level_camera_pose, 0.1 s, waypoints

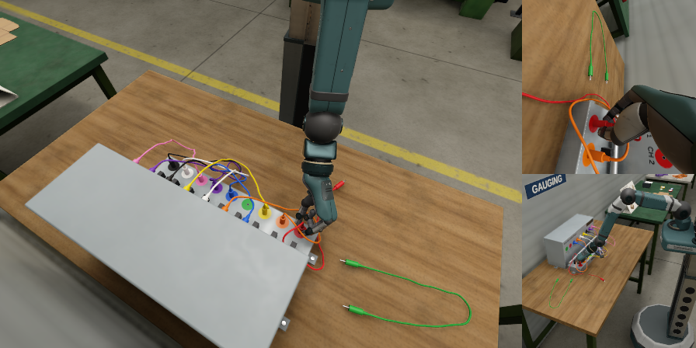R 91 553 217, -45 86 -23, 46 -1 -89, 3, tips 13 34 124, 16 59 126, 7 45 64. Camera 1447, -1 83 55, 100 1 0
R523638304455586477546499411003t500500500i500500500m500500500

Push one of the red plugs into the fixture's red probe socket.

R524637305455586476546499411011t500496500i500505499m500500503
